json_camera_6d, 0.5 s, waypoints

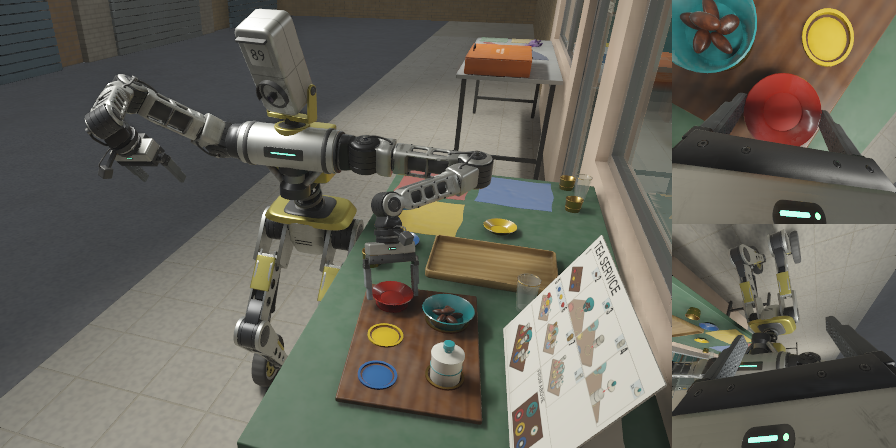R -433 -119 1311, 34 50 80, -91 -5 41, 110. L 134 162 1249, 6 100 4, -99 7 -14, 99. Base. Camera 755, 0 -89 -45
{"right": {"position": [-0.433, -0.119, 1.311], "rotation": [-0.250, 0.865, -0.435, -0.908, -0.054, 0.415], "gripper": 0.110}, "left": {"position": [0.134, 0.162, 1.249], "rotation": [0.143, 0.030, -0.989, -0.988, 0.067, -0.141], "gripper": 0.099}, "base": [0.000, 0.000, 0.000]}

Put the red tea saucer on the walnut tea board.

{"right": {"position": [-0.433, -0.119, 1.311], "rotation": [-0.250, 0.865, -0.435, -0.908, -0.053, 0.415], "gripper": 0.110}, "left": {"position": [0.134, 0.168, 1.252], "rotation": [0.143, 0.029, -0.989, -0.988, 0.066, -0.141], "gripper": 0.095}, "base": [0.000, 0.000, 0.000]}
